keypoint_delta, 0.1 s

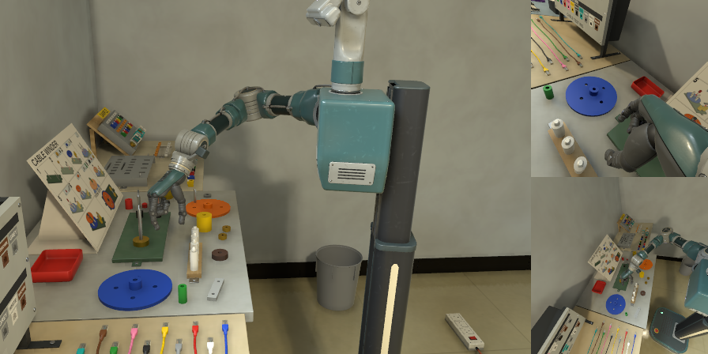R -238 534 1171, 17 95 -25, -83 0 -55, 34, tips 15 13 124, 15 80 125, 6 44 74, -10 40 66, -21 39 59. Base. Camera 1456, 1 32 95, 100 -3 0

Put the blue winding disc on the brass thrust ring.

R484511443504501513505501497t500500500i500500500m500500499r500501500l500500500 B500500500
